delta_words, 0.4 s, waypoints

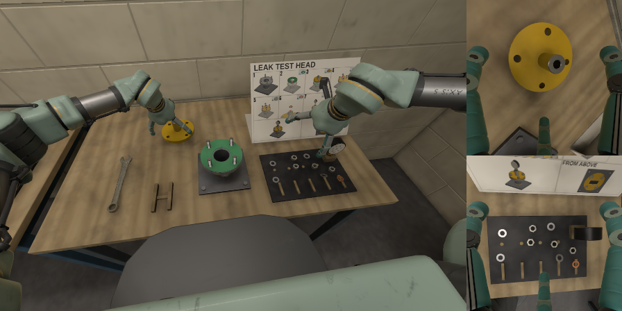R 252 395 415, 4 88 48, 93 14 -33, 142, tips 0 -82 147, 71 41 147, -71 41 147. L -243 480 543, -2 89 46, -4 -46 89, 142, tips 0 82 147, 71 -41 146, -71 -41 147. Base. Head -8 52. Camera 1392, 0 79 62, 100 0 0

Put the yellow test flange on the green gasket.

R right 0t500500500i500500500 L right 1 down 30 near 1 tipnear 15 tipright 1t500500500i500500500m501501500 B500500500
